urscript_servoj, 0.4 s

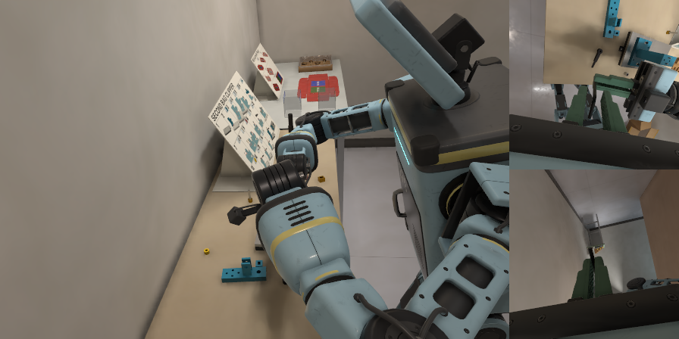R joints 82 24 -80 114 -101 34 -6, 366 129 268, 1 91 -42, -100 0 0, 5. L joints 111 58 -83 124 -69 76 -114, 366 166 323, 1 -41 -91, -1 -91 41, 22. Torso joints 500. Base. Camera 292 752 851, 18 -84 -52, -98 -14 -11
servoj([1.4236, 0.4245, -1.3945, 1.9841, -1.7661, 0.5871, -0.1030]) # right
rq_move(244) # right
servoj([1.9350, 1.0147, -1.4557, 2.1604, -1.2060, 1.3318, -1.9860]) # left
rq_move(203) # left
set_torso([0.500])
set_base([0.000, 0.000, 0.0000])

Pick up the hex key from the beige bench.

rq_move(255) # right
servoj([1.9153, 1.0078, -1.4653, 2.1723, -1.2337, 1.3096, -1.9740]) # left
